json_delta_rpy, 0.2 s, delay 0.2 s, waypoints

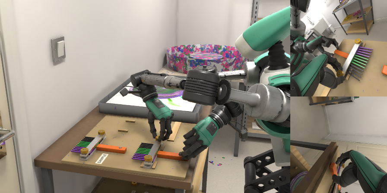R 379 269 41, 76 0 -65, 0 100 0, 35, tips 15 22 124, 24 71 125, 6 72 125, -10 40 66, -21 39 59. L 487 197 50, 0 1 -100, 86 -51 0, 17, tips 15 -30 124, 24 -60 125, 6 -63 125, -10 -43 56, -22 -42 51. Base. Camera 243 1273 577, 25 -91 -32, -96 -26 0

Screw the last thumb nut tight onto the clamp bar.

{"right": {"position": {"x": 2.5, "y": 0.0, "z": -9.4}, "rotation": {"roll": 0.1, "pitch": -0.1, "yaw": 0.1}, "grip": 0.39, "thumb": {"thumb_x": 0.0, "thumb_y": -1.5, "thumb_z": 0.2}, "index": {"index_x": 0.1, "index_y": 1.8, "index_z": 0.0}, "middle": {"middle_x": 0.0, "middle_y": 0.7, "middle_z": 0.2}, "ring": {"ring_x": -0.1, "ring_y": 0.2, "ring_z": 0.8}, "little": {"little_x": -0.3, "little_y": 0.1, "little_z": 0.7}}, "left": {"position": {"x": -0.2, "y": -0.3, "z": 0.7}, "rotation": {"roll": -0.1, "pitch": 0.0, "yaw": 0.0}, "grip": 0.03, "thumb": {"thumb_x": 1.1, "thumb_y": -16.3, "thumb_z": -5.1}, "index": {"index_x": -1.2, "index_y": 5.9, "index_z": -1.5}, "middle": {"middle_x": -0.1, "middle_y": 5.1, "middle_z": -1.9}, "ring": {"ring_x": 0.5, "ring_y": 1.4, "ring_z": 1.5}, "little": {"little_x": 0.6, "little_y": 0.4, "little_z": 0.3}}, "base": {"forward": -0.1, "left": 0.3, "turn_left": 0.0}}
